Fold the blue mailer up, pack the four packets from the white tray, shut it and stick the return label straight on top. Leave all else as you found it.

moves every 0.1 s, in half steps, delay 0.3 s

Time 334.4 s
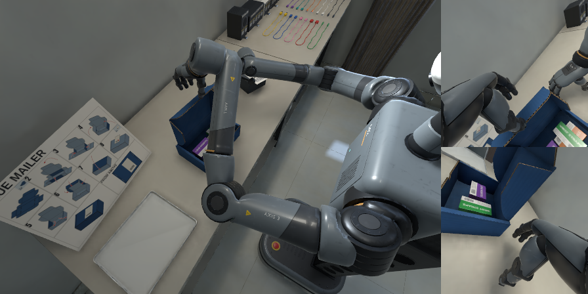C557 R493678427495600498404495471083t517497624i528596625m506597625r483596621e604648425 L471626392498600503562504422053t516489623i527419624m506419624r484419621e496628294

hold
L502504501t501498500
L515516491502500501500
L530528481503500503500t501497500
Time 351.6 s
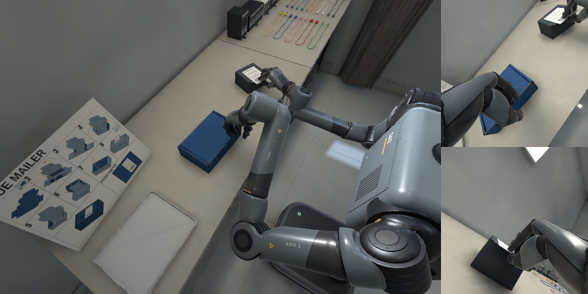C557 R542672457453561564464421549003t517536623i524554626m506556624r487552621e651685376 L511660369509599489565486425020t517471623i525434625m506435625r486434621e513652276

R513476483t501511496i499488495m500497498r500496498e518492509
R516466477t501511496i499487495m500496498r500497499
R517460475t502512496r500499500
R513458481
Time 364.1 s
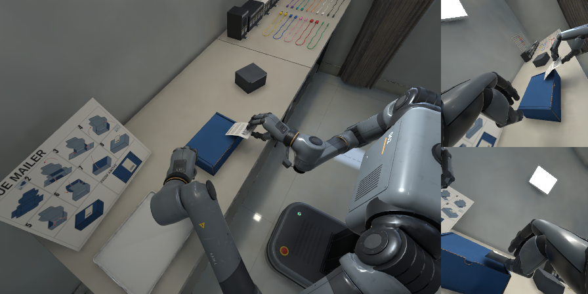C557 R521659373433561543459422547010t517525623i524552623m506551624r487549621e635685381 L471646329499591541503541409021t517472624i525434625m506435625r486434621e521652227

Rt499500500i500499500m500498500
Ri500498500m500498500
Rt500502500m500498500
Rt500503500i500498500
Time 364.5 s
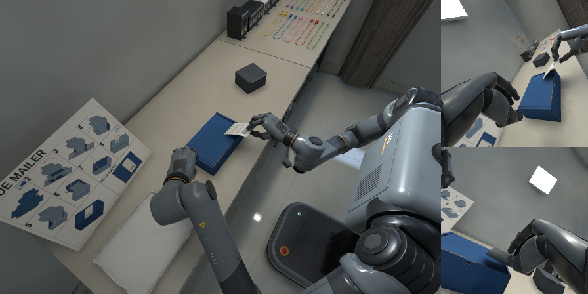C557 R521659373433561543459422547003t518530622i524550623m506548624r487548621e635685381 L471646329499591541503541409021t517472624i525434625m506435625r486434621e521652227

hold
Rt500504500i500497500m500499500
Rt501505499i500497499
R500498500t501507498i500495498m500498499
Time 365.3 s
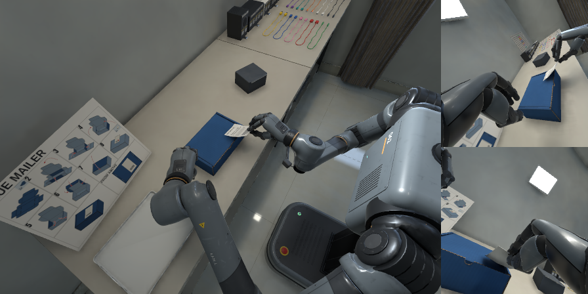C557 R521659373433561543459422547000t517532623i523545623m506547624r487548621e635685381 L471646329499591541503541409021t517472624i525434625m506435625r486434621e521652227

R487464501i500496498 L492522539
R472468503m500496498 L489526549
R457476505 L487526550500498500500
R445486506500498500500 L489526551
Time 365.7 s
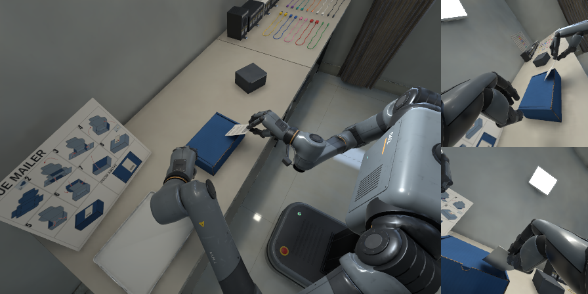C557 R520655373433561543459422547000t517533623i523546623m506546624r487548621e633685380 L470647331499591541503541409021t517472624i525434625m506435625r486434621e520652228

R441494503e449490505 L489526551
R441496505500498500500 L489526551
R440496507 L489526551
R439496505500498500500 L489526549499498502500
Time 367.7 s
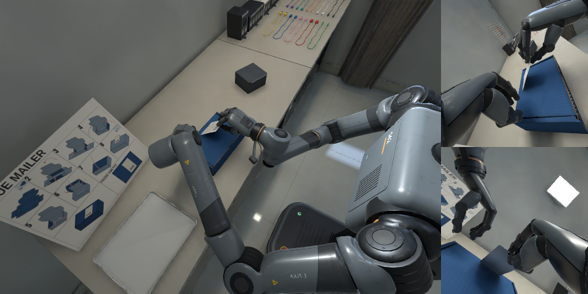C557 R493655375438562548448421533000t517534622i523546623m506546624r487548621e609680382 L465661359500598520483520403021t517472624i525434625m506435625r486434621e508646257

R515530489 L508498508476522504500
R515528489 L508498508476522504500
R513526491 L508498510476524506500
R507516496 L508498510476524506500
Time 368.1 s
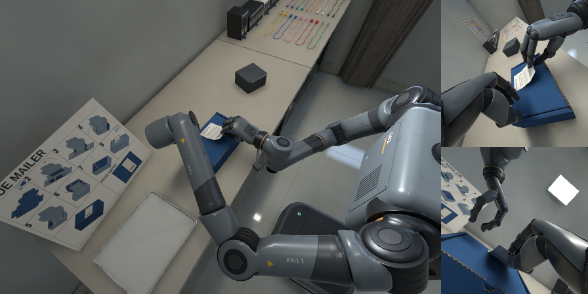C557 R496663373437562548448421533000t517534622i523546623m506546624r487548621e614682381 L467661360498600501467500406021t517472624i525434625m506435625r486434621e505638267

L506498508476520504500
L505500503485512502500
hold
hold
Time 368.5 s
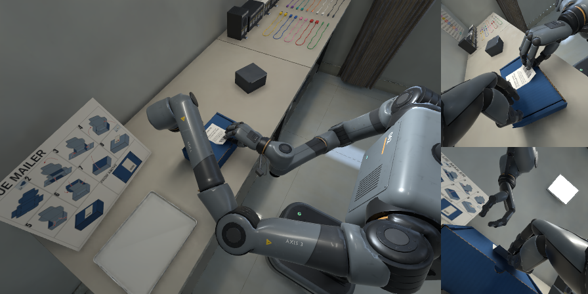C557 R498668371437562548448421533000t517534622i523546623m506546624r487548621e618683381 L468661361493598483451482415021t517472624i525434625m506435625r486434621e505630279

hold
L516504519
R498500501 L534508538
R495500503 L542510546
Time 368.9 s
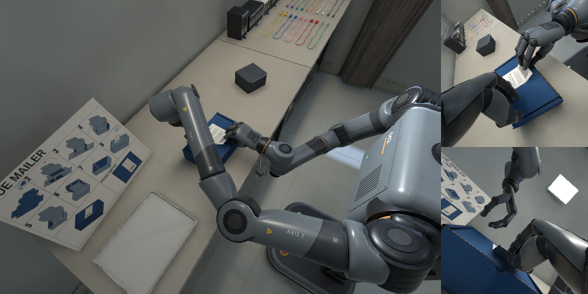C557 R499668371437562548448421533000t517534622i523546623m506546624r487548621e618683381 L469661361491597477447476419021t517472624i525434625m506435625r486434621e505628283

R495498503 L540510544
L537512539
R498500501 L533516533
L526522527
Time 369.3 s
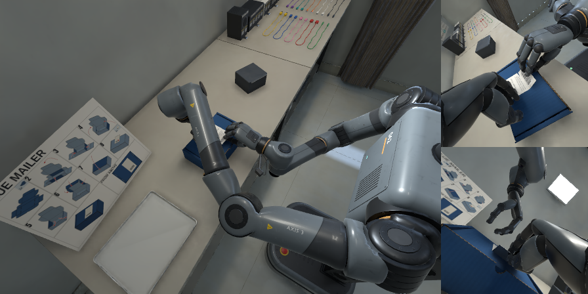C557 R498668371437562548448421533000t517534622i523546623m506546624r487548621e617683381 L475662368491597477447476419021t517472624i525434625m506435625r486434621e507629287

L518524519
L510522509
L503520503
L500520500
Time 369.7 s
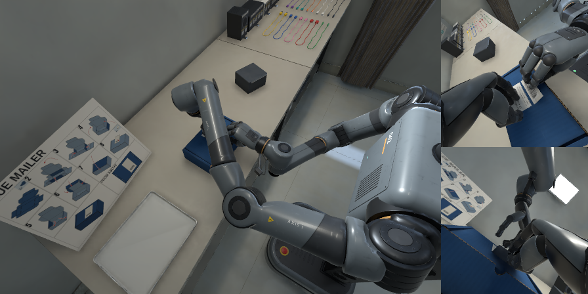C557 R498668372437562548448421533000t517534622i523546623m506546624r487548621e617683381 L482667376491597477447476419021t517472624i525434625m506435625r486434621e509631291

L500518500
L498520499m500499500
L497524497
L497524495m500496501
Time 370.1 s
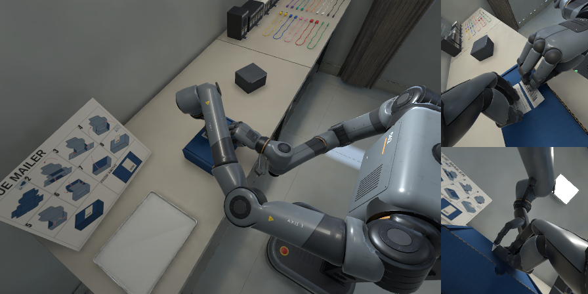C557 R498668372437562548448421533000t517534622i523546623m506546624r487548621e617683381 L483670377491597478447476419021t517472624i525435625m506436624r486434621e510633291

L495524495i500496501m500495502
Lr500497500
L493524494496500501500i501494502m500494503r500497501
Lm500493503
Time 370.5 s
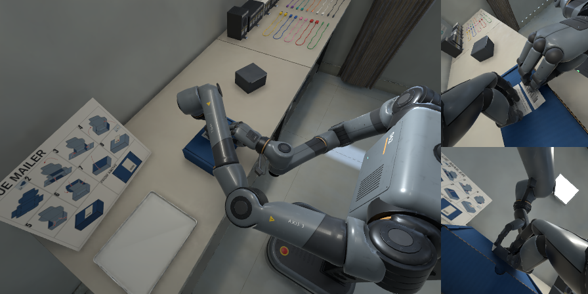C557 R498668371437562548448421533000t517534622i523546623m506546624r487548621e617683381 L484671377491597479447477418018t517472624i525438624m506438623r486436621e510633291

Li501493502m500492503r500497501
Li501492502m500492503
Lm500491504r500497501
Rt501507498i500496498m500497498 Li501492503
R498500501t500502499i500499499m500499499 Li501491503m500491504
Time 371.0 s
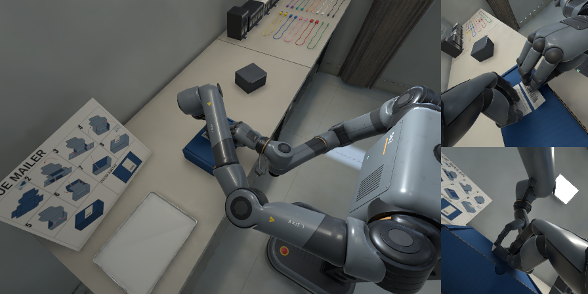C557 R498668371437561548448421533000t517534622i523546623m506546624r487548621e617683381 L484671377490597479447477419019t517472624i525437624m506437623r486435621e510633291

R498498501t500499500i500501500m500501500r500501500 Lm500490504
R498496501t500499500i500501500r500502500 Li501490502
R498496501t500498500i500502500m500502500r500503500 L495526497m500490503
R498496501i500503500m500503500r500503500 Li501490502
R498496501t500495500i501508501m500508501r499507500 Li501489502m500489503
R498496501t500489500i502516502m500515501r499513500
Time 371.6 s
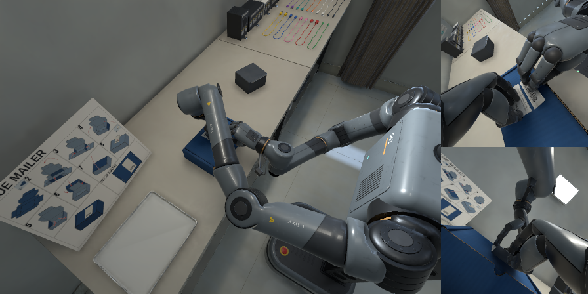C557 R498667371437561548448421533000t517531623i523547623m506547624r487549621e617683381 L484670377490597479447477418019t517472624i525437624m506436624r486433621e510633291

R498496499t500485500i502517501m500519501r498517501e495496505 Lm500489504
R498496499t500487499i501515500m500516500r499511500 Li501489502r500501500
Rt500491499i501509500r499509500
R502498499
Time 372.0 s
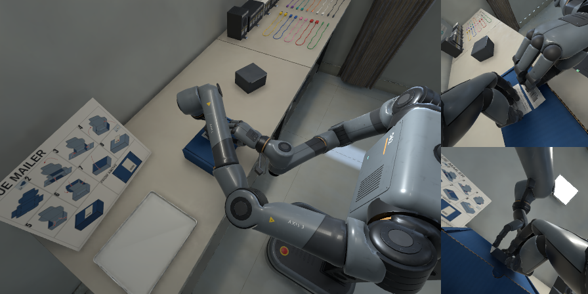C557 R498666372437561548448421533014t517524623i524555624m506555624r487556621e617683381 L484670377490597479447477418020t517472624i525436624m506435624r486433621e510633291

R505498495 Li501488502m500489504
R508500494t499499500
R510500492t499502500
R505504497t499506501 Li501488502m500489504
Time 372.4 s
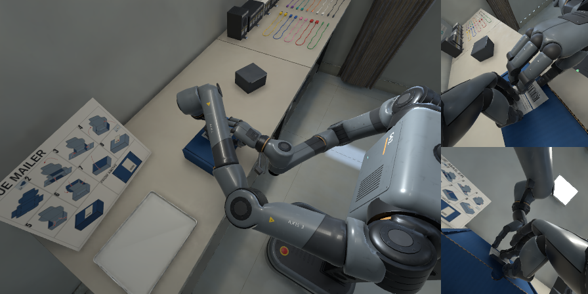C557 R498665372437561548448421533042t518512623i526570624m506570624r485570621e616682382 L484670377490597479447477419020t517472624i525436624m506435624r486434621e510633291

R502504499t500508501
R500504500t500508500
Rt500507500
Lm500489505
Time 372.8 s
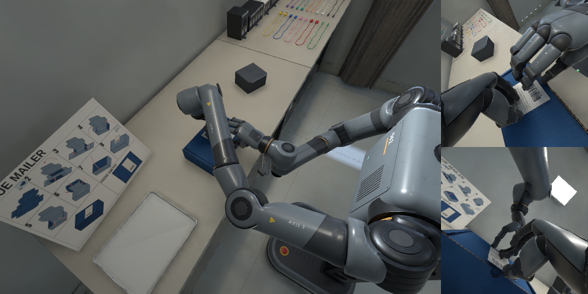C557 R500665370437561548448421533041t517513623i526570624m506571624r485571621e617683381 L483670377490597479447477418021t517472624i525435625m506435624r486434621e510633291

Li501487502
hold
hold
hold
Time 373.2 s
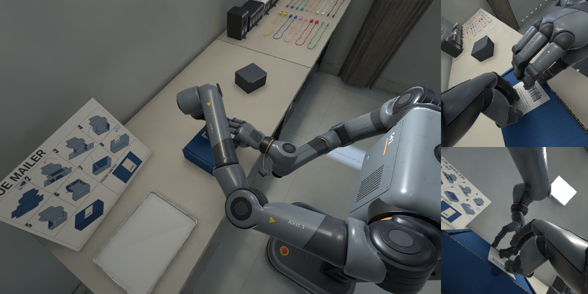C557 R500665370437561548448421533032t517522623i526570624m506571624r485571621e618683381 L483670377490597479447477418021t517472624i525435625m506435624r486434621e510633291

hold
R493506504 Lm500488505
R492506506
hold
R495504505
Lm500487504
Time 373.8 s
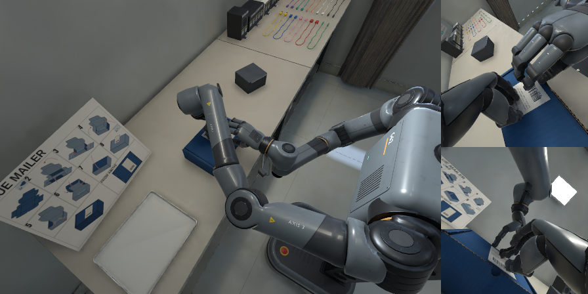C557 R500665370437561548448421533031t517523624i526570624m506571624r485571621e618683381 L483670377490597479447477418021t517472624i525434625m506435625r486434621e510633291

hold
R508500508t500495500i500505500m500505500r500505499 L497524497
R530494518 L497516497i501489502
R548496529495498495500 L496508499
R552508538488494489500r500502500 L498500501
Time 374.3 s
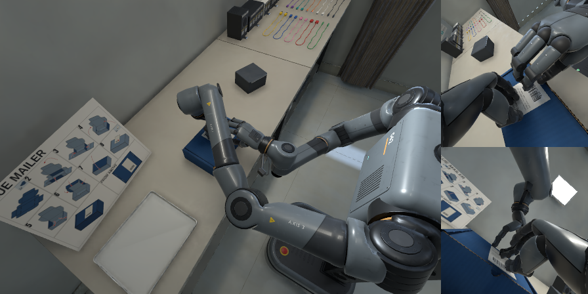C557 R500665370437561548448421533032t517523624i526571624m506571625r485571621e617683381 L483670377490597479447477418021t517472624i525434625m506435625r486434621e510633291

R549520542485492486500e565494527 L492496508i501494501m500491503
R545528541485492486500e563488529 L479498515i500499500m500493502
R531534531487492488500 L477506517i499507499m500496501
R511540520 L485516509i499510498m500498501
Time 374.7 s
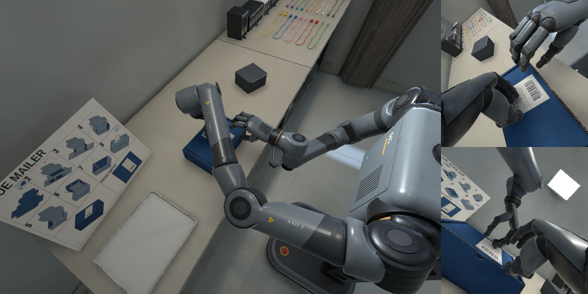C557 R510666376439567542443426536041t517518623i526575624m506576625r485576621e627683384 L483669377491597478447476419029t517472624i526425627m506429627r486434621e509633291

R498540508 L491524502m500499501
R493532502 L492530498m500500501
R494526500 L490532497m500499501
R494524500 L489530493i500501500m500498501
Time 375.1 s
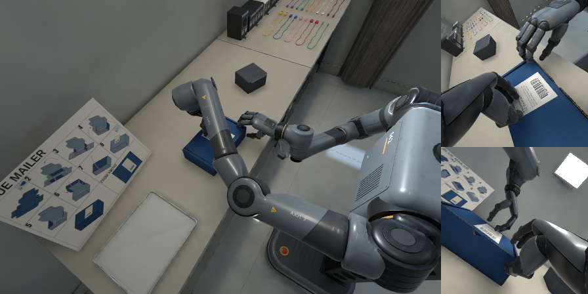C557 R516673382442574535437433538041t517518623i526575624m506576625r485576621e639681389 L480669380491597478447476419025t517472624i525432625m506430626r486434621e511629296

R494518500 L493528486
R494514500 L504528476
L518528470m500496503e486526457
L525526469496500499500i500497501
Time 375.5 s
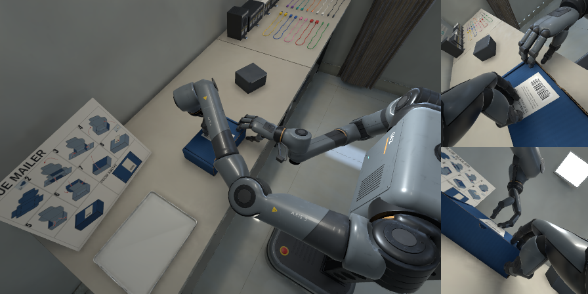C557 R516678382442573535437432538042t517518623i526575624m506577624r485576621e640682387 L481670381490597479446477419021t517472624i525435624m506434624r486434621e511630297

Rm500498501 L528524472496500499500i500495501
R495512503 L529524475496500499500m500493504
Rm500497501 L529524475i501493502m500492504
L530524473496502499500i501492502m500491504
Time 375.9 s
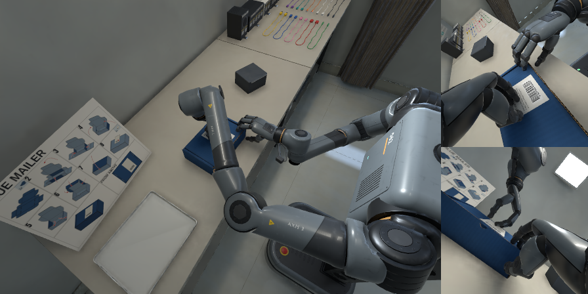C557 R516678382442573535438432538042t517518623i526575624m506578624r485576621e640682387 L486671375489597480447477418018t517472624i525439623m506437623r486435621e508635287

Rm500496500 L530524473m500490505
Ri500500501 L530526473i501491502m500489504
Rm500496500 L524524477494500498500i501490503
Rr500499501 Lm500488504
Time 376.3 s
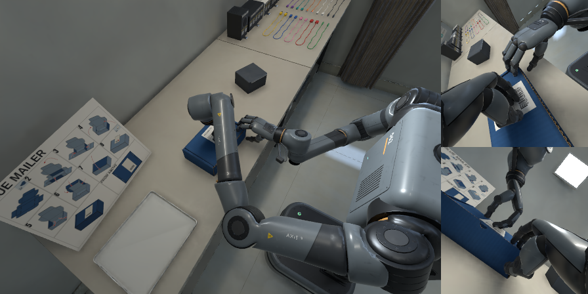C557 R516678382441573535438432538042t517518623i526576624m506577625r485576621e640682387 L491671371487597481447477418018t517472624i525438623m506437624r486434621e508638281

Rm500495500 L504524493i501490503
Lm500489504
Li501489502m500489504
Ri500500499 Lm500489504
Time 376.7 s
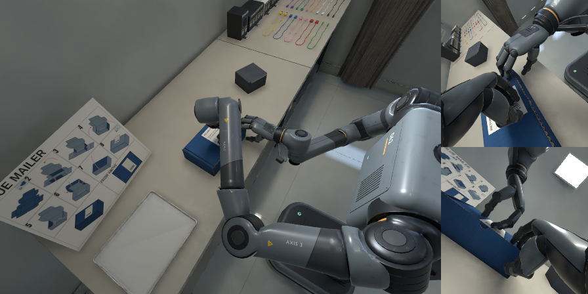C557 R516678382441573535438432538042t517518623i526576625m506577625r485576621e640682387 L495671368487597481448477418019t517472624i525437624m506436624r486434621e507641277

Rm500494499
R495506503t500495500i501505499m500499499r500505499 L499518496t500504500i501484502m500484503r500496500
R499490504t500490500i501512500m500506500r499512499 L497500495t500510500i502477501m500477502r499490500
R504474507t500485500i502516500m500513500r499515500e497494512 L494480490497500497500t500515500i503470499m500474501r499486500
R511460515499500498500t500483500i502517500m500520500r498518500e500488516 L489464479501496498500t500517500i503468496m500468498r499484500
R520456526499500498500t500483500i502516500m500520500r498517500e510486519 L481456460504490499500t500518500i502484498m500475496r498483500
R529458539499500498500t500484498i501512499m500518499r499515500e523482524 L475462436509486496500t500518500i501494500m500490498r498482500
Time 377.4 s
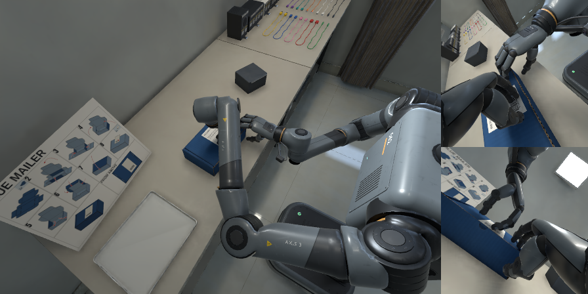C557 R516675382442574535437433538059t517509624i527587625m506583625r484586621e640682388 L495669367488597480447477418047t517481624i527416626m506417626r485425621e507640276

R531462549497500497500m500511500r499510500e530478528 L471470422512482495500t500517499i500496501m500496500r498483499
R531462556497500495500i500503499e531474531 L466470417511480497500t500516498i501495500m500497501r499485499
R533464556499500496500e534472529 L467472419511480497500m500496501r499490500
R535464557499500498500e536470528 L470472418512480495500i500497500
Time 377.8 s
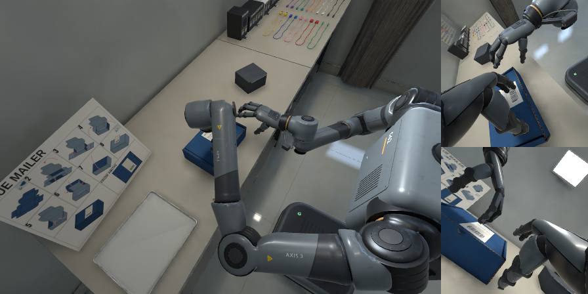C557 R521667389444575534435434539096t516490623i529603625m506604625r482604621e643679392 L491661357491598484454482413086t517500624i529400624m506396623r483406622e505639268

R533464556499500498500e535468526 L470470418510480494500i500499500
R531464556499502496500e533466525 L469470420509480496500
R526470544e526472519 L467472419511480497500
R513486520501500498500e514488508 L467472419512482495500
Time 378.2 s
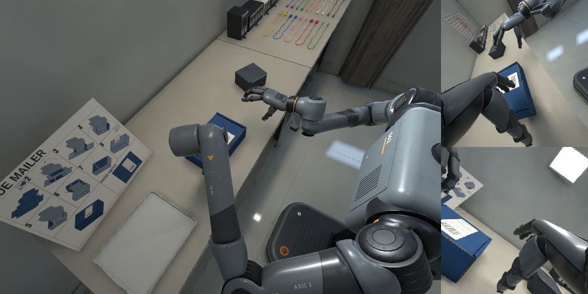C557 R528659402445578532433437540096t516488622i529606624m506607625r482607621e650673399 L484655339496600493467492406096t516513622i529394623m506393624r482393621e507641249

R503496505e501498502 L469472420512482495500
L468472417511480497500
L474478433509484498500
L488490468502492499500
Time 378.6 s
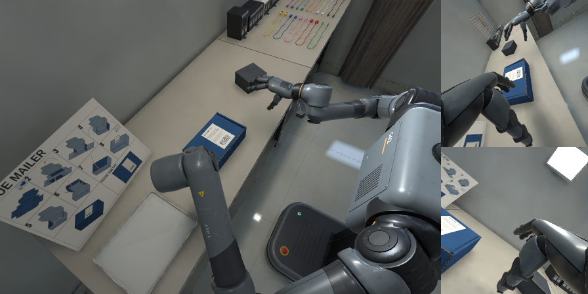C557 R532654409447579531432438540096t516488622i529606624m506607625r482607621e656667403 L477648321499600502482502402096t516513622i529394623m506393624r482393621e512640232

L498498493
hold
L499500502500500500500
R501500498
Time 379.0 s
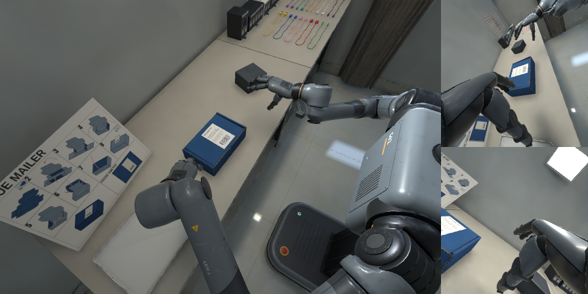C557 R532654409447579532432438540096t516488622i529606624m506607625r482607621e656667403 L473644310500600507491507401096t516513622i529394623m506393624r482393621e517640223

hold
R503500497
R505498497
R503496497
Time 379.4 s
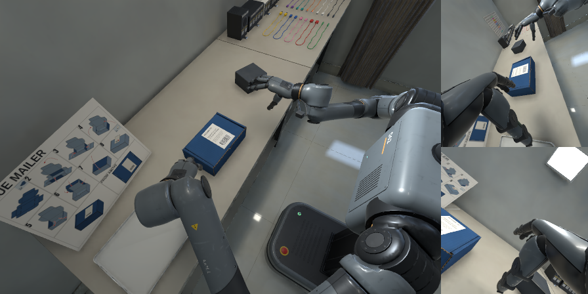C557 R532654409447579532432438540096t516488622i529606624m506607625r482607621e656667403 L473644310500600507491507401096t516513622i529394623m506393624r482393621e517640223

hold
hold
hold
hold
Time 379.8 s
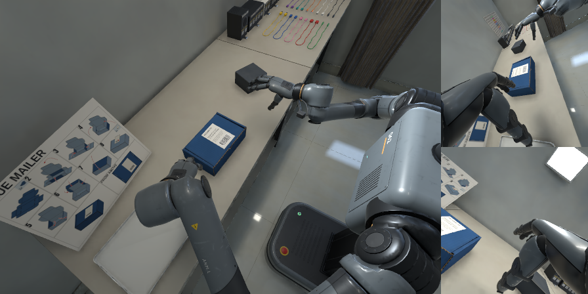C557 R533654408447579532432438540096t516488622i529606624m506607625r482607621e656667403 L473644311500600507491507401096t516513622i529394623m506393624r482393621e517640223

hold
hold
hold
hold
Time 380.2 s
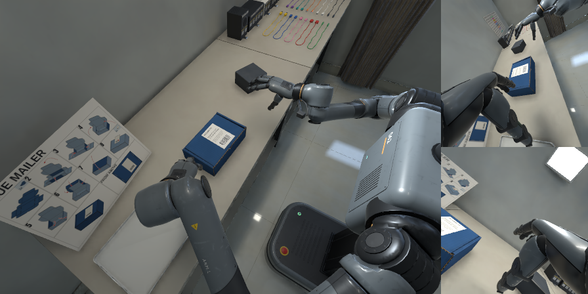C557 R533654408447579532432438540096t516488622i529606624m506607625r482607621e656667403 L473644311500600507491507401096t516513622i529394623m506393624r482393621e517640223

hold
hold
hold
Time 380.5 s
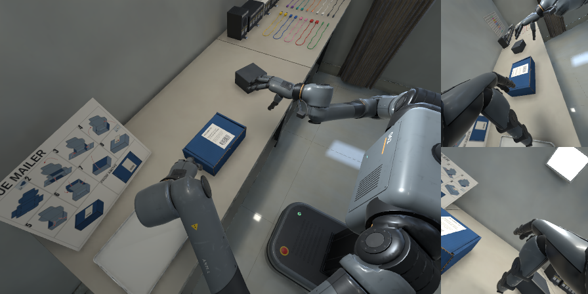C557 R533654408447579532432438540096t516488622i529606624m506607625r482607621e656667403 L473644311500600507491507401096t516513622i529394623m506393624r482393621e517640223

hold
hold
hold
hold
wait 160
done
